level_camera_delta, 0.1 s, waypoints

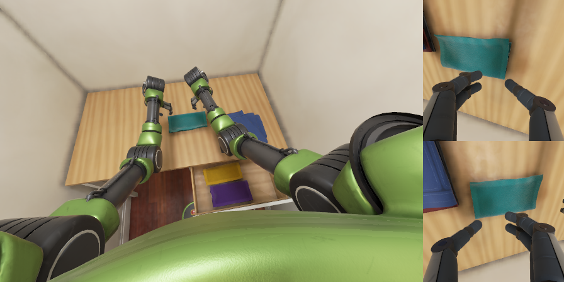R -69 733 589, -26 96 6, -95 -25 -21, 40, tips 0 -29 146, 12 28 147, -12 28 147. L -275 745 549, 21 97 15, -96 24 -16, 39, tips 0 29 146, 12 -27 147, -12 -28 147. Base. Head -12 64. Camera 1712, 0 90 44, 100 0 0

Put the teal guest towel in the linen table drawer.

R499502503500500500499t500500500i500500500m500500500 L498502503501500499501t500501500i500500500m500500500 E503500
